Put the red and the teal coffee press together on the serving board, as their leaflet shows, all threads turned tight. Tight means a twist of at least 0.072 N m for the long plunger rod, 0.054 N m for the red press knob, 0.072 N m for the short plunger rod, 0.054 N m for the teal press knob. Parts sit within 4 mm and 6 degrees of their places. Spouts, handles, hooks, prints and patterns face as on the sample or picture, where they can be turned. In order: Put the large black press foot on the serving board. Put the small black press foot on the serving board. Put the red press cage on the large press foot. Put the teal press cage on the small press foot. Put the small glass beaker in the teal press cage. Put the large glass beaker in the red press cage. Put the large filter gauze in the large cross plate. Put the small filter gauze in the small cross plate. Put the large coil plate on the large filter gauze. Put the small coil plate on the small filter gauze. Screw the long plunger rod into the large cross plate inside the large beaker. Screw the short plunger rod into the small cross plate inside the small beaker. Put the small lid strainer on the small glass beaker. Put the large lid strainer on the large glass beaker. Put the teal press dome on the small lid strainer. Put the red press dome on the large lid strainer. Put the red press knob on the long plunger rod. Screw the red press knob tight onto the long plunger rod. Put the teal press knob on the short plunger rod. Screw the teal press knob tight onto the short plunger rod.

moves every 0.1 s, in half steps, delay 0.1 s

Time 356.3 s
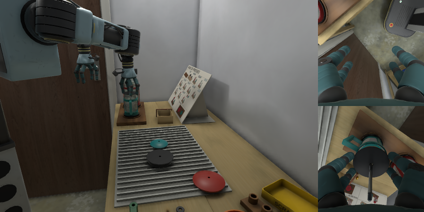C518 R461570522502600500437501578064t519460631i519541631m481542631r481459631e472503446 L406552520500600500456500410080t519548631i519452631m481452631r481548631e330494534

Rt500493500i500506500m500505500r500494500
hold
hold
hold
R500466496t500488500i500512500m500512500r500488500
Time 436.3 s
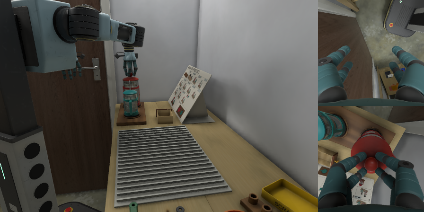C518 R458552565501600500446501584016t519484631i519516631m481516631r481484631e473497489 L374551548500600500482500402080t519548631i519452631m481452631r481548631e298493540

R500494496500364500500
R501498497500360500500
R501498497500360500500
R501498497500360500500
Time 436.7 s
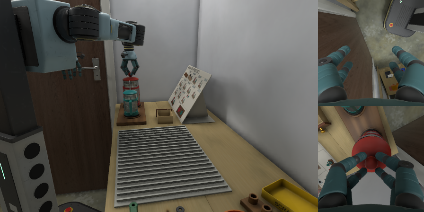C518 R457551564501600500402500522016t519484631i519516631m481516631r481484631e474496489 L374551548500600500482500402080t519548631i519452631m481452631r481548631e298493540

R500498496500360500500
R500498496500360500500
R501498497500360500500
R501500497500360500500
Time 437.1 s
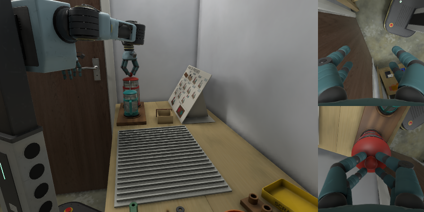C518 R457551564500600500419500441016t519484631i519516631m481516631r481484631e474495489 L374551548500600500482500402080t519548631i519452631m481452631r481548631e298493540

R501500497500360500500
R500500496500360500500
R500498496500360500500
R500498496500360500500
